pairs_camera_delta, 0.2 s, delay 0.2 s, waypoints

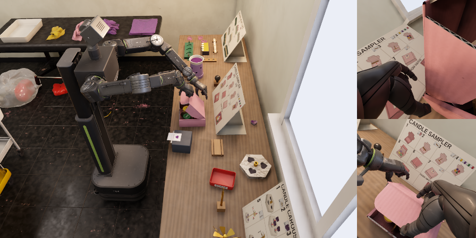R 48 -154 1731, -13 52 84, 99 4 13, 45, tips 13 0 105, 12 78 105, 5 37 63, -8 33 55, -18 33 50. L 164 -145 1874, 23 87 43, -75 -12 65, 38, tips 13 -5 104, 13 -73 105, 5 -37 63, -8 -33 55, -18 -33 50. Base. Camera 1316, -4 -71 -70

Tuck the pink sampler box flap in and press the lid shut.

R: position x=-1 y=+8 z=+15 rotation rx=-1.8 ry=+0.4 rz=+4.6 grip=+1 thumb thumb_x=+0 thumb_y=-1 thumb_z=-1 index index_x=+0 index_y=+0 index_z=+0 middle middle_x=+1 middle_y=-1 middle_z=+0 ring ring_x=+0 ring_y=+0 ring_z=+0 little little_x=+0 little_y=+0 little_z=+0 | L: position x=+1 y=+0 z=+0 rotation rx=+0.0 ry=+0.0 rz=-0.2 thumb thumb_x=+0 thumb_y=+0 thumb_z=+0 index index_x=+0 index_y=-1 index_z=+0 middle middle_x=+0 middle_y=+0 middle_z=+0 ring ring_x=+0 ring_y=+0 ring_z=+0 little little_x=+0 little_y=+0 little_z=+0 | base forward=+0 left=+0 turn_left=+0.0
